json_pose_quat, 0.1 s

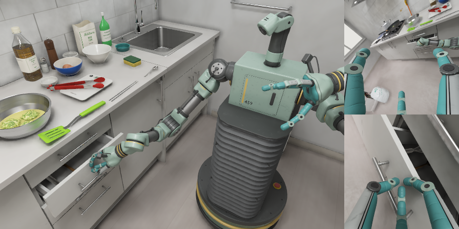R 624 -528 75, 47 -66 -58, -77 -63 11, 11, tips 0 -14 147, 11 6 147, -12 7 146. L 381 91 511, 57 -76 -32, -81 -58 -8, 142, tips 0 82 147, 71 -41 147, -71 -41 147. Camera 1053 147 905, -68 -43 -60, -53 85 0
{"right": {"position": [0.624, -0.528, 0.075], "rotation": [0.237, 0.816, -0.356, 0.390], "gripper": 0.011, "thumb": [0.000, -0.014, 0.147], "index": [0.011, 0.006, 0.147], "middle": [-0.012, 0.007, 0.146]}, "left": {"position": [0.381, 0.091, 0.511], "rotation": [0.237, 0.712, -0.394, 0.531], "gripper": 0.142, "thumb": [0.000, 0.082, 0.147], "index": [0.071, -0.041, 0.147], "middle": [-0.071, -0.041, 0.147]}}

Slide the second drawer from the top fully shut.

{"right": {"position": [0.624, -0.581, 0.076], "rotation": [0.237, 0.814, -0.357, 0.392], "gripper": 0.017, "index": [0.017, 0.013, 0.150], "middle": [-0.013, 0.007, 0.147]}, "left": {"position": [0.381, 0.090, 0.511], "rotation": [0.237, 0.712, -0.395, 0.531]}}
